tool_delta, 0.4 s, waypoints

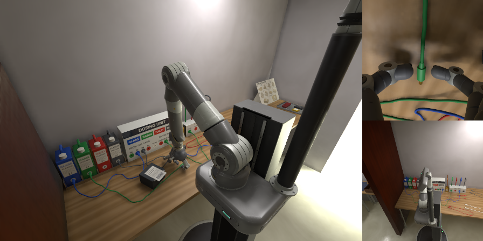R -18 824 843, 5 99 14, -74 -6 67, 27, tips 0 -27 158, 30 125 157, 0 24 160, -30 125 157. Base. Camera 841, -1 48 88, 100 1 0

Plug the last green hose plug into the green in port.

R502500511500500500488t500505499i500500500m500492500r500500500 B500500500
